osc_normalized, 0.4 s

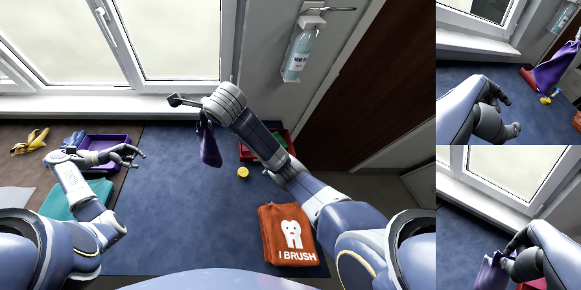R 481 53 358, 7 24 -97, 100 1 8, 0, tips 16 40 123, 17 56 124, 7 45 63, -10 43 56, -22 42 51. L 421 321 202, -27 -85 -46, -95 30 0, 19, tips 15 -23 124, 15 -71 126, 6 -43 74, -10 -40 66, -21 -39 60. Base. Head 0 54. Camera 107 2 754, 58 0 -81, 0 -100 0

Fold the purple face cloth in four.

[0.000, 0.000, 0.000, 0.000, 0.000, 0.000, 1.00, 0.000, 0.000, 0.000, 0.000, 0.000, 0.000, 0.000, 0.000, 0.000, 0.000, 0.000, 0.000, 0.000, 0.000, 0.000, 0.000, 0.000, 0.000, 0.000, 0.000, 0.000, 0.60, 0.000, 0.000, 0.000, 0.000, 0.000, 0.000, 0.000, 0.000, 0.000, 0.000, 0.000, 0.000, 0.000, 0.000, 0.000, 0.000, 0.000, 0.000, 0.000, 0.000]
